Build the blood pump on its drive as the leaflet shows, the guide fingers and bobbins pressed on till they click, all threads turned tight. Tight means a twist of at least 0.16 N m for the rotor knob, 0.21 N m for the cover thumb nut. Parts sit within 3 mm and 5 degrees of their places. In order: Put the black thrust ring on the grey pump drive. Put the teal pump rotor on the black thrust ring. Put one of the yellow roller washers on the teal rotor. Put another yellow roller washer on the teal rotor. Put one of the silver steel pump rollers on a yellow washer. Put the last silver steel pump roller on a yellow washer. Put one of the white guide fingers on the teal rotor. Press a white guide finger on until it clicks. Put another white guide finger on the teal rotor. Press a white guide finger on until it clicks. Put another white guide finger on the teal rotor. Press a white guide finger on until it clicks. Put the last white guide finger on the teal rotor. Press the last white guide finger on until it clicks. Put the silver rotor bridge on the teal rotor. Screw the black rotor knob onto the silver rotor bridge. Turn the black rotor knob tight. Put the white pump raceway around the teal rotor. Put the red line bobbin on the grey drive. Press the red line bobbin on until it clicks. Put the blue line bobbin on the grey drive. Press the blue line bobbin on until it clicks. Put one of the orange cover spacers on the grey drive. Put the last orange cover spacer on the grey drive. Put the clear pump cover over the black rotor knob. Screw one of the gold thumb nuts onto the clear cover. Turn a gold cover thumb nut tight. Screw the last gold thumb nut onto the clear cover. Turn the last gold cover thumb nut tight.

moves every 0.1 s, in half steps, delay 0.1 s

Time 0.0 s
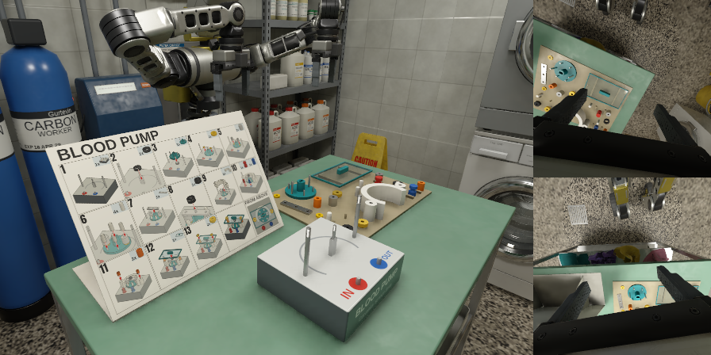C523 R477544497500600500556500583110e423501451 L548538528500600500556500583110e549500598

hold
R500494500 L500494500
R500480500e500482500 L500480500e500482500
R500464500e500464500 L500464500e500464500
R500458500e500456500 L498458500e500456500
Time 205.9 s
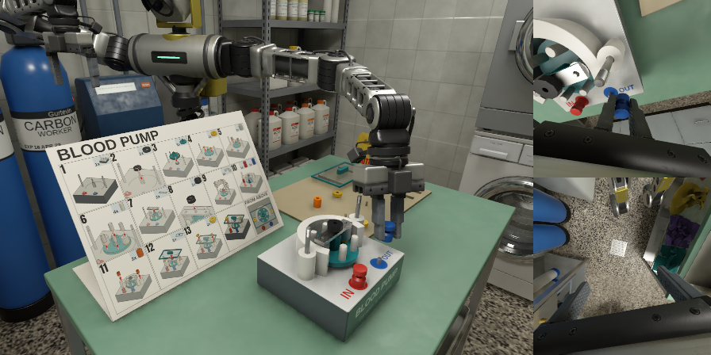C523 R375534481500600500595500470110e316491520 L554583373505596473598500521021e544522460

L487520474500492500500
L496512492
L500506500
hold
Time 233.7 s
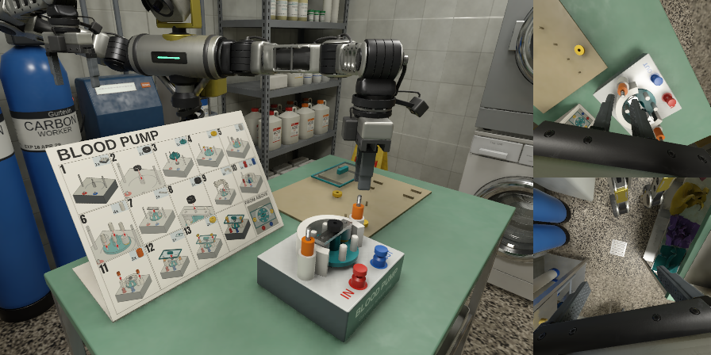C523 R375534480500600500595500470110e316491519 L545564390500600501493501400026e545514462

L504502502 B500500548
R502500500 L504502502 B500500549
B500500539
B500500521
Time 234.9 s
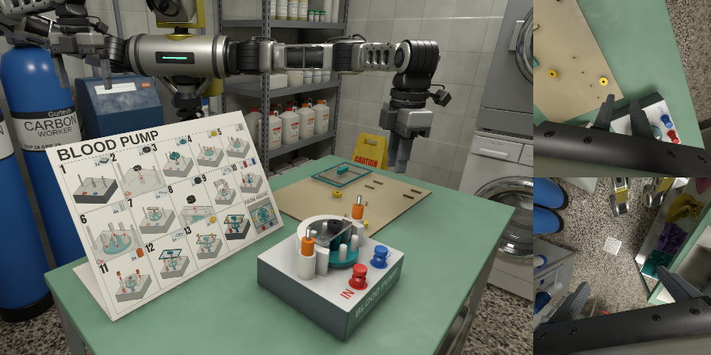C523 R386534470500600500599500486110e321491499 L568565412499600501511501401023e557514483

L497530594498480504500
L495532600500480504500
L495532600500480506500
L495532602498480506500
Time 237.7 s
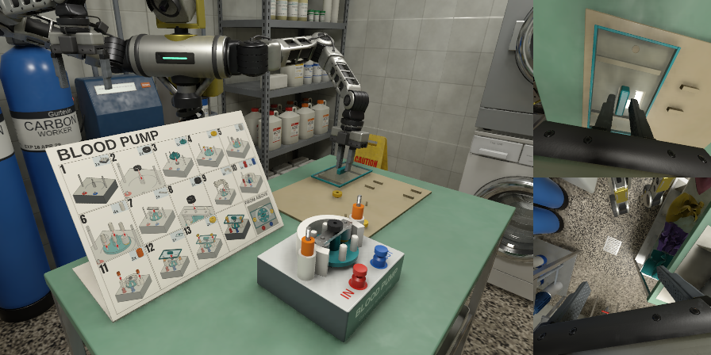C523 R386534471500600500599500486110e321491499 L565602500490599491568500427023e549511565

L500508502e506490490
L500502500e502490498
hold
hold
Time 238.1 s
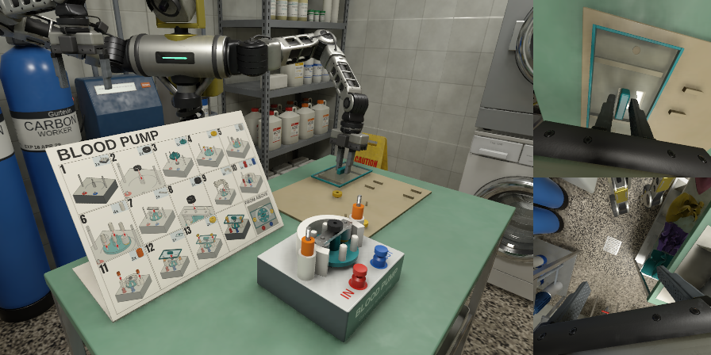C523 R386534471500600500599500486110e321491499 L565603500490599491568500427023e551509563

L500500500500500500476
hold
hold
hold
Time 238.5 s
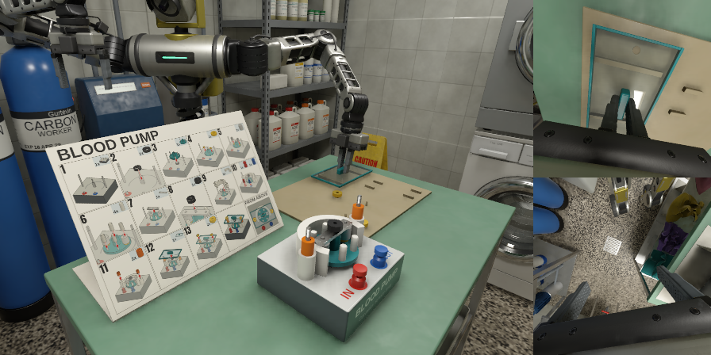C523 R386534471500600500599500486110e321491499 L565603500490599491568500427013e551509563

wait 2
L500488500e498488500
L498476496e500474494
L493470478e507470484
L486466454
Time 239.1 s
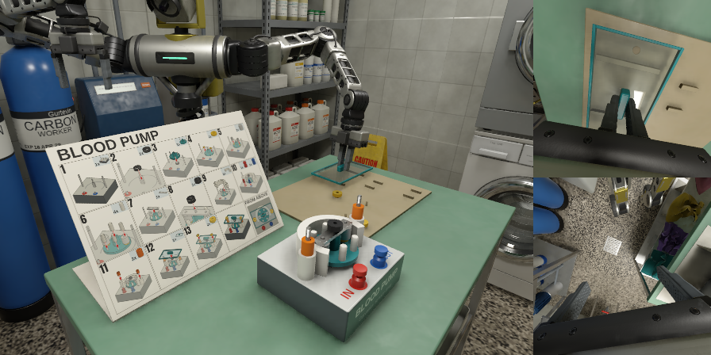C523 R386534471500600500599500486110e321491499 L564600500490599491568500427013e551507562

L482464431
L477464417500498500500
L475464409
L475464409e532518439
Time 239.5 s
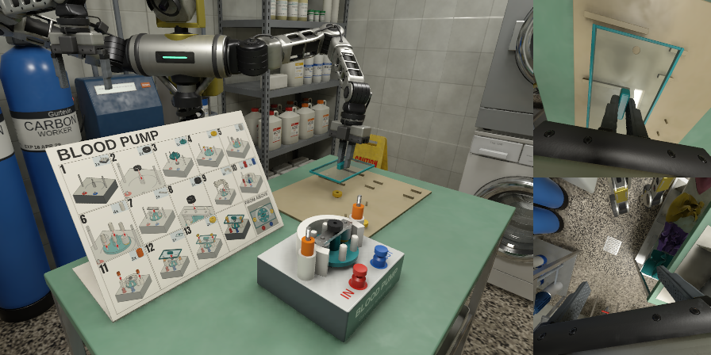C523 R386534471500600500599500486110e320491499 L560592484490599491569500427013e556504554

L475464409
L477464407
L477464407498498500500
L475464409
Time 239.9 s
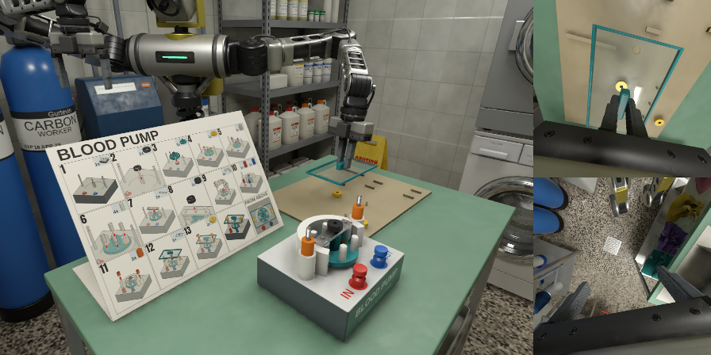C523 R386534471500600500599500486110e320491499 L555584463490599491569500427013e563508539

L475464409
L475464409
L475464409500498500500
L475464409
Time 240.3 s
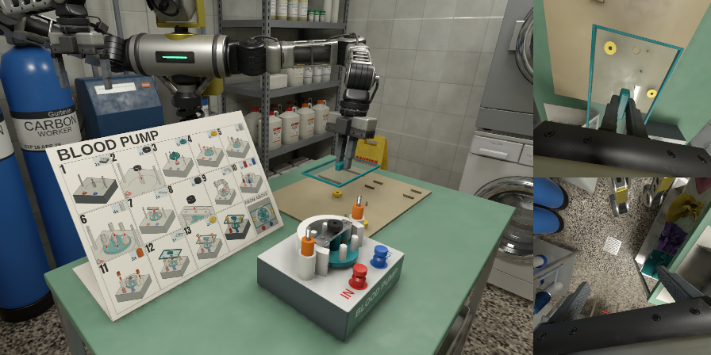C523 R386534471500600500599500486110e320491499 L549576443490599490570500428013e566512521

L475462409
L475462407
L475466407
L475468407500498500500
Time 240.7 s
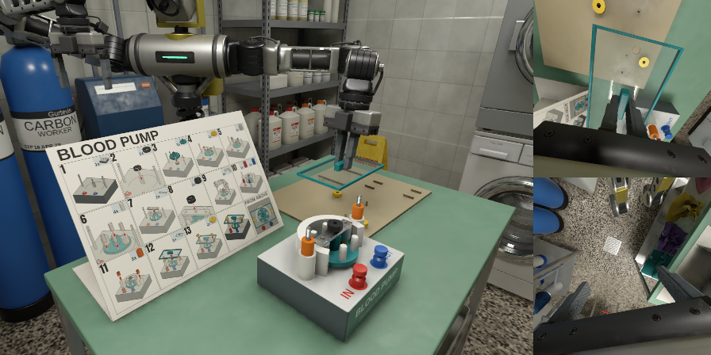C523 R386534471500600500599500486110e320491499 L544568422490599491570500429013e564517501

L475474407
L475480405e453502408
L475486403e445492414
L475488403498498498500
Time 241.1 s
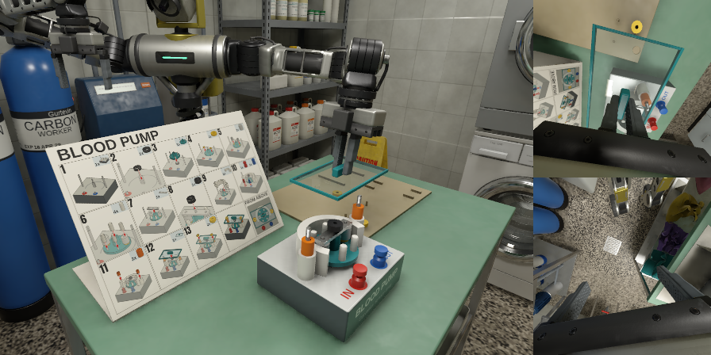C523 R386534471500600500599500486110e320491499 L538563401490599491571501429013e555520479

L475492407
L477496411
L481506425
L486516442
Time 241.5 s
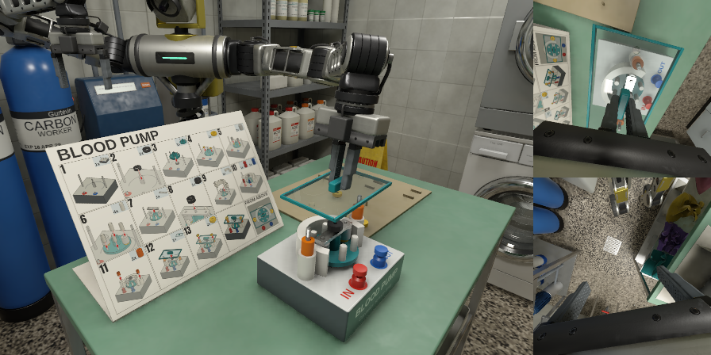C523 R386534471500600500599500486110e321491499 L532562381490599491571501430013e538518459

L495518468
L502512490
L504506500
hold
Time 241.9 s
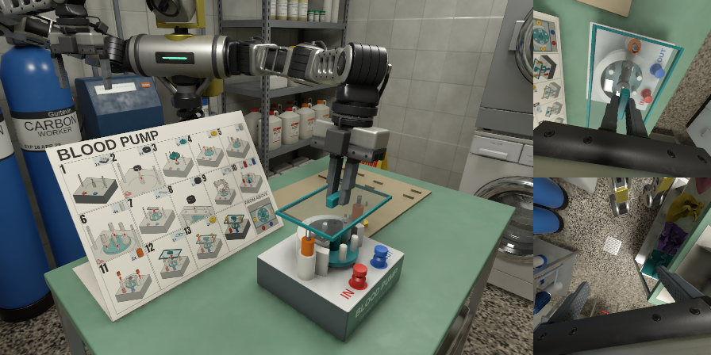C523 R386534471500600500599500486110e321491499 L531565375490599490571500430013e525517452

hold
L500500500
L502502500
L502504500500498502500
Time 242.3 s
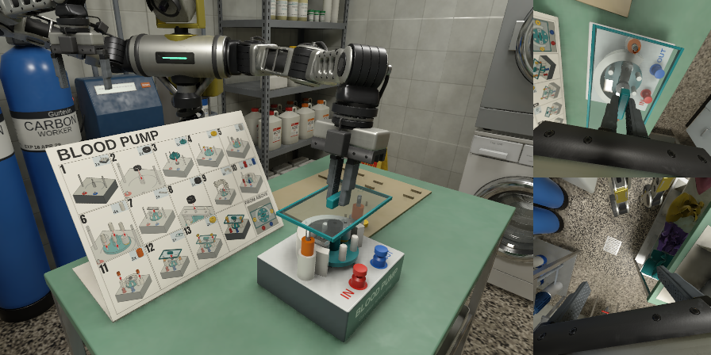C523 R386534471500600500599500486110e321491499 L531566375490599490571500430013e526517452

L500508500
L498508500500500500500
L500508500
L500508502
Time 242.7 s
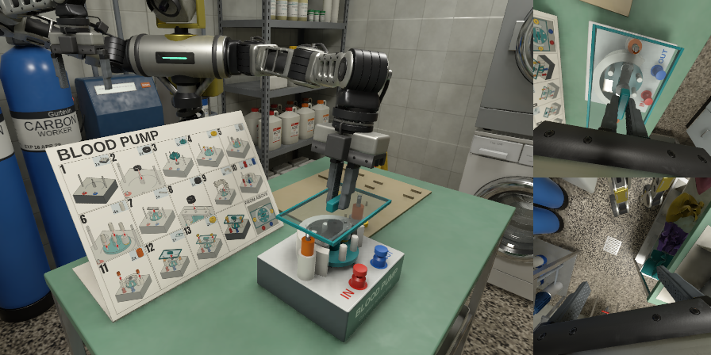C523 R386534471500600500599500486110e321491499 L531567375490599490572500430013e525518452

L500510500
L500508500
L500508500
L500508500
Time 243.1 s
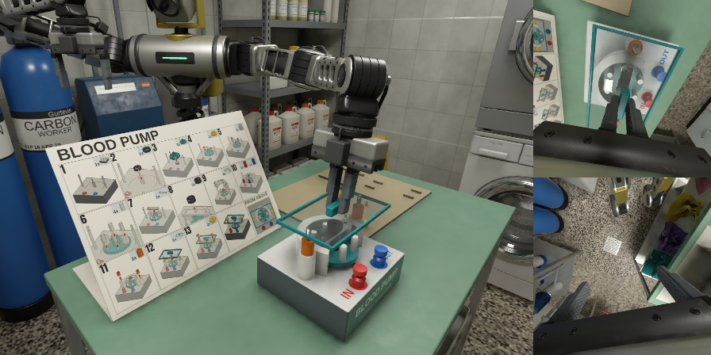C523 R386534471500600500599500486110e321491499 L531570375490599490572500430013e526519452

L500510500
L500510500
L500508500
L500506500
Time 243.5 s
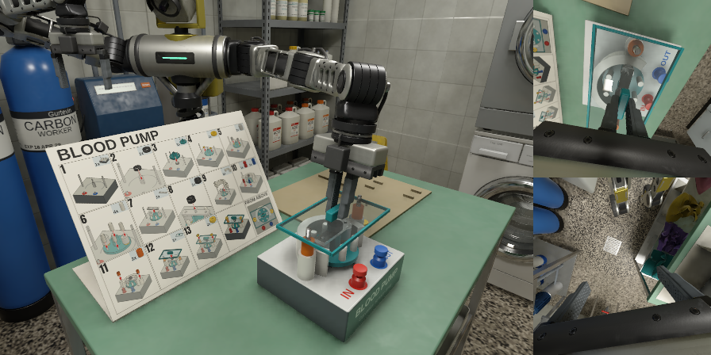C523 R386534471500600500599500486110e321491499 L531572375490599490572500430013e526520452

L500504500
hold
hold
L500502500500500500510
L500502500500500500507
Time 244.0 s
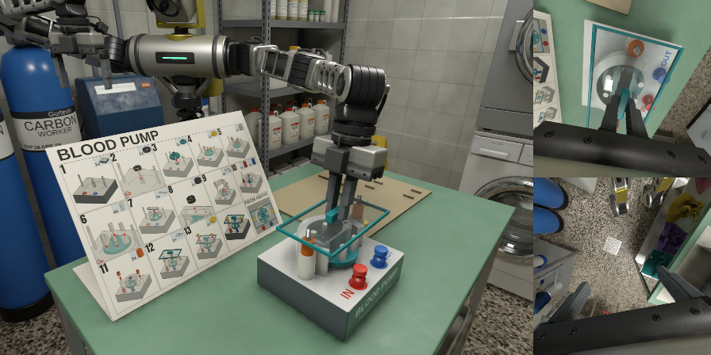C523 R386534471500600500599500486110e321491499 L531573375490599490572500430013e526521452

hold
hold
L500492502
L500474502
L502456504500498500514
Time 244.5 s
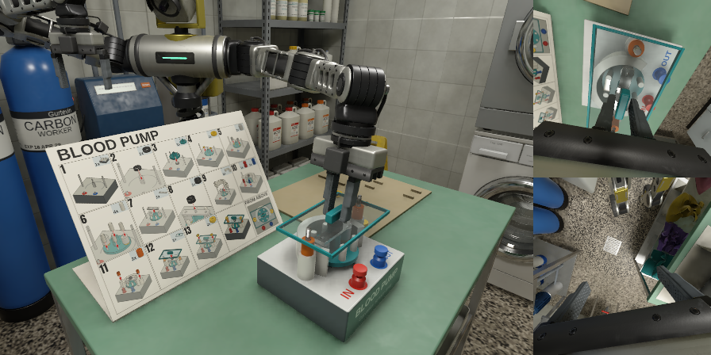C523 R386534471500600500599500486110e321491499 L531572375490599490572500430023e526521452

L508448512500496500500
L521456531502490498500
L536474557504482496500
L547490576506478496500e588504569
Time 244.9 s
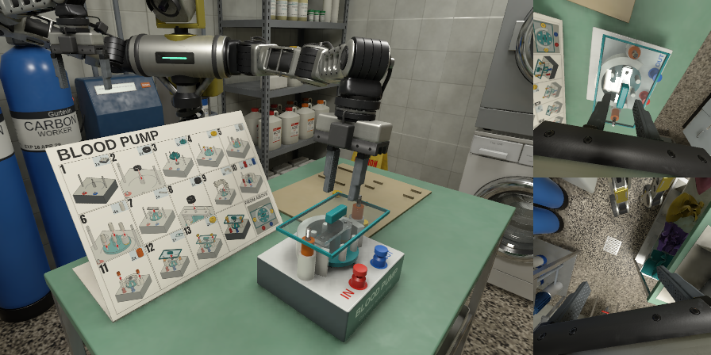C523 R386534471500600500599500486110e321491499 L533562379491599490574500433037e532517455

L549504582506476498500e580502573
L547518582506474498500
L545540577506476498500
L542558569506478498500
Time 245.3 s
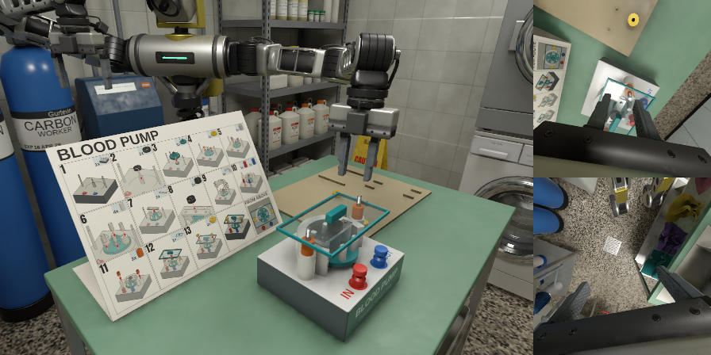C523 R386534471500600500599500486110e321491499 L544563396496600493585500448037e550519471

L538568563506480498500
L534572559506482500500
L534572559506484500500
L534572557504484498500
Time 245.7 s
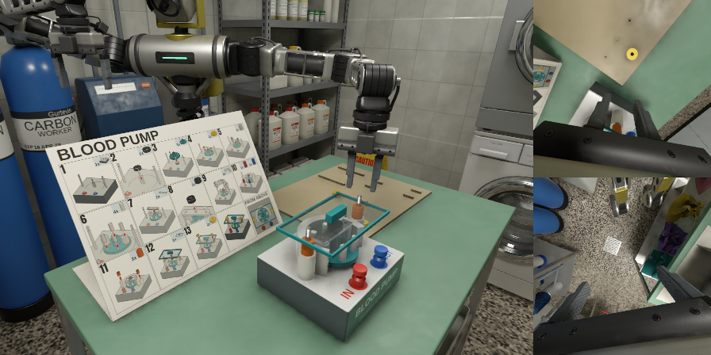C523 R386534471500600500599500486110e321491499 L552577410498600496593500462037e558522484

L532572553504482498500
L526572545504486500500
L517568527502492500500
L508554512
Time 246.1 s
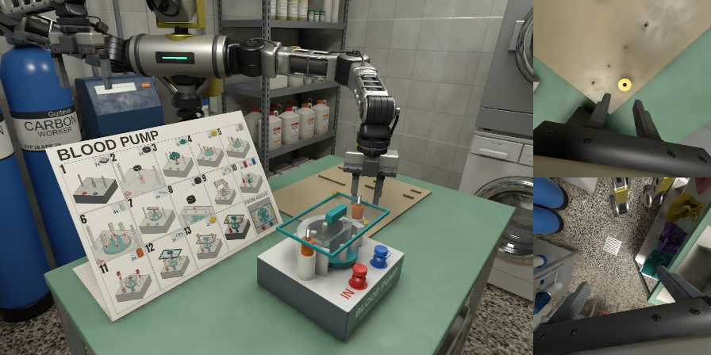C523 R386534471500600500599500486110e321491499 L559593422500600499596500474037e562523493

L502532504
L500514500
hold
L500502500
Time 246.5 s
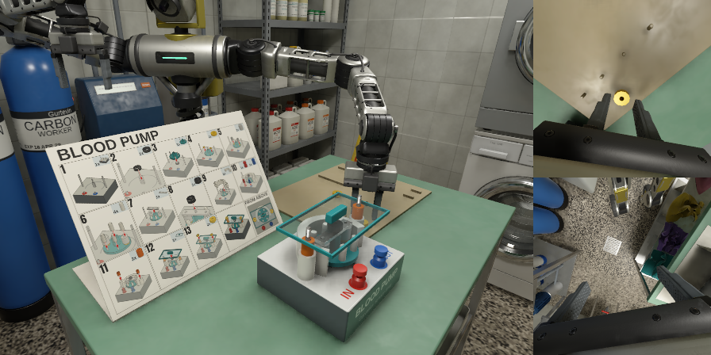C523 R386534471500600500599500486110e321491499 L560601424500600500597500475037e561524493

hold
hold
L500516500502498500500
L498530500
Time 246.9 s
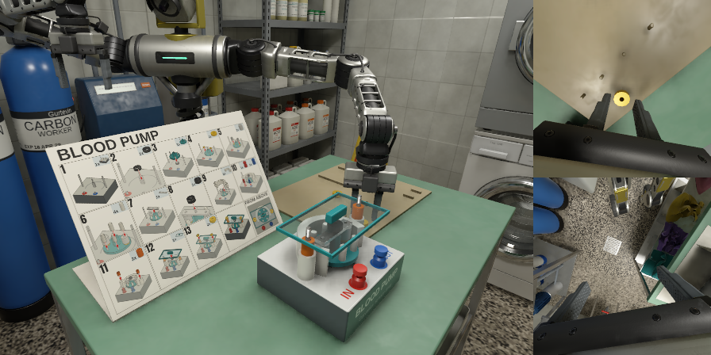C523 R386534471500600500599500486110e321491499 L560602424500600500597500475037e561524493

L498524500
L500510500
hold
hold
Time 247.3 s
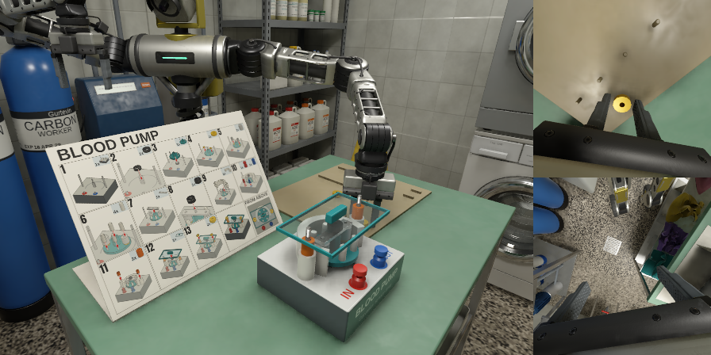C523 R386534471500600500599500486110e321491499 L560606424500600500597500476037e561526491

L500500500500500500463
hold
hold
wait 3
L500488500
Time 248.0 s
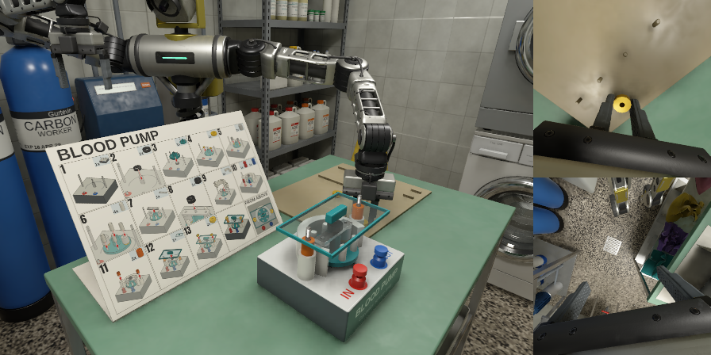C523 R386534471500600500599500486110e321491499 L560606424500600500597500476027e561526491

L500474498
L496458488500498500500
L489444476500494500500
L483430461500490500500
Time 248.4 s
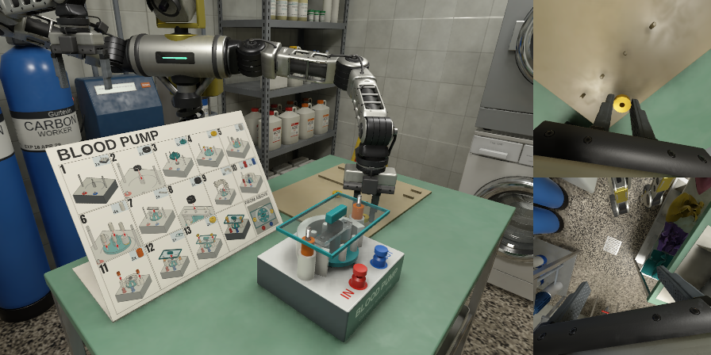C523 R386534471500600500599500486110e321491499 L560601423500600500597500477027e561525492

L478422453500486500500e487488464
L478418451500484500500
L478416449500484500500
L476418447500486500500
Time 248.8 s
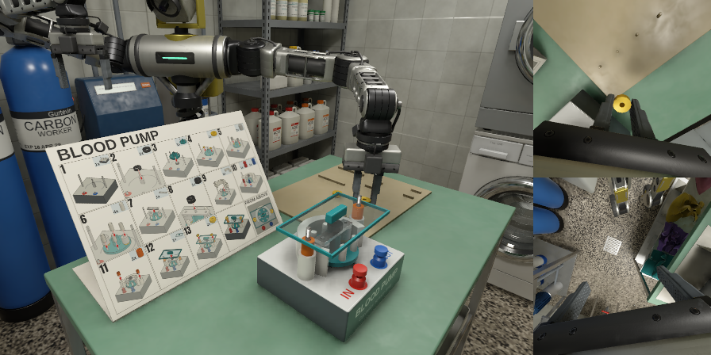C523 R386534471500600500599500486110e321491499 L555584413500600500599500486027e558523485

L476422445500484500500
L472434437500482500500
L468452429500480498500
L472480435500482498500
